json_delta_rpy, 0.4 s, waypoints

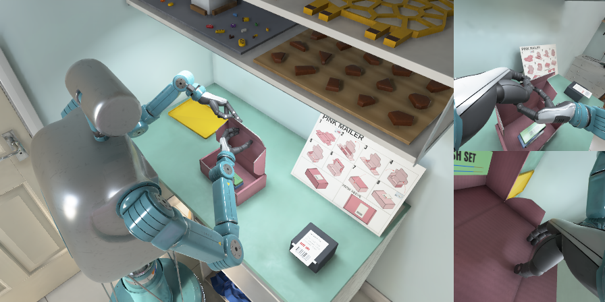R 549 37 1009, 99 9 -7, -9 100 0, 60, tips 15 9 124, 21 85 125, 4 84 125. L 490 79 1078, -23 -72 -65, -97 24 7, 0, tips 33 -78 95, 30 -110 122, 5 -41 65. Base. Camera -48 -737 1962, 38 57 -73, 81 -58 -3

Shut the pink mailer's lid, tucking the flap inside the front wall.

{"right": {"position": {"x": -4.7, "y": -5.1, "z": -4.2}, "rotation": {"roll": -0.1, "pitch": 0.1, "yaw": -0.3}, "thumb": {"thumb_x": -0.1, "thumb_y": -0.3, "thumb_z": -0.1}, "index": {"index_x": 0.0, "index_y": 0.2, "index_z": 0.0}, "middle": {"middle_x": -0.3, "middle_y": 0.8, "middle_z": 1.3}}, "left": {"position": {"x": -29.7, "y": -12.4, "z": -32.5}, "rotation": {"roll": 0.1, "pitch": -3.7, "yaw": 8.5}, "thumb": {"thumb_x": 0.0, "thumb_y": -0.7, "thumb_z": -0.5}, "index": {"index_x": -1.0, "index_y": 0.0, "index_z": -2.0}, "middle": {"middle_x": 0.2, "middle_y": 0.8, "middle_z": -0.7}}, "base": {"forward": -0.1, "left": 0.0, "turn_left": 0.0}}
